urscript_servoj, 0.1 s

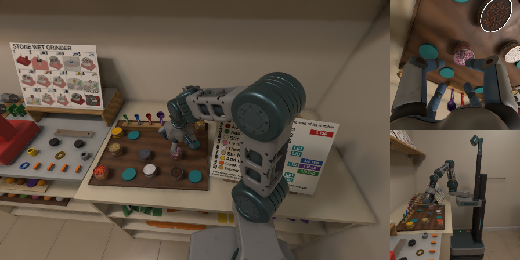R joints -5 -44 6 123 5 34 -40, 497 292 963, 25 17 -95, 5 98 19, 68, tips 0 -43 157, 43 0 157, 0 44 157, -44 0 157. Torso joints 595. Base. Head 5 48. Camera 18 170 1566, 67 6 -74, 9 -100 0
servoj([-0.0954, -0.7713, 0.1097, 2.1425, 0.0949, 0.5853, -0.6925])
rq_move(147)
set_thumb([0.000, -0.043, 0.157])
set_index([0.043, 0.000, 0.157])
set_middle([0.000, 0.044, 0.157])
set_ring([-0.044, 0.000, 0.157])
set_torso([0.595])
set_base([0.000, 0.000, 0.0000])
set_head([0.0887, 0.8369])

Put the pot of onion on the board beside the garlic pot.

servoj([-0.1079, -0.8196, 0.0427, 2.2259, 0.1006, 0.5710, -0.6727])
set_thumb([0.000, -0.044, 0.157])
set_base([0.000, 0.000, 0.0003])
set_head([0.0867, 0.8362])
